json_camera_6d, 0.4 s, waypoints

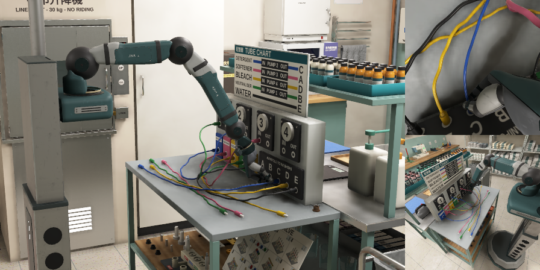R 253 173 2190, 81 55 -20, -26 65 71, 0, tips 18 38 124, 17 55 126, 6 45 63. Camera 707, 0 -98 -22
{"arm": {"position": [0.253, 0.173, 2.190], "rotation": [-0.518, 0.525, -0.676, -0.263, 0.654, 0.709], "gripper": 0.000, "thumb": [0.018, 0.038, 0.124], "index": [0.017, 0.055, 0.126], "middle": [0.006, 0.045, 0.063]}}

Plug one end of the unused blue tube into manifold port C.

{"arm": {"position": [0.263, 0.169, 2.194], "rotation": [-0.506, 0.535, -0.676, -0.253, 0.658, 0.710], "gripper": 0.000, "thumb": [0.019, 0.072, 0.106], "index": [0.023, 0.020, 0.106], "middle": [0.006, 0.045, 0.063]}}
